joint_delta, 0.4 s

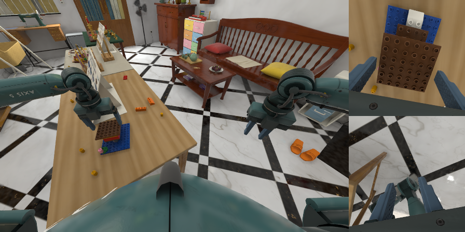R joints 103 75 -104 125 -88 87 -104, 358 -307 145, -1 0 -100, -45 -89 0, 39. L joints 99 60 -105 109 -88 81 -118, 435 279 122, 1 0 -100, 23 -97 1, 98. Torso joints 316. Base. Head -1 46. Camera 110 -2 505, 69 -2 -72, -3 -100 0

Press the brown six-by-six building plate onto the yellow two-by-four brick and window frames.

L500501501502499500501442 B500500500
